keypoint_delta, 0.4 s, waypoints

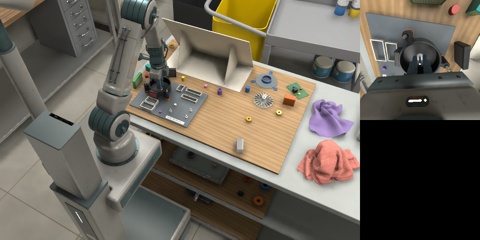R -130 1119 1150, 0 100 0, 28 0 96, 14. Base. Camera 1180, -3 77 64, 100 3 0

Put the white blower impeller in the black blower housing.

R501481500500500499500500499 B500500500
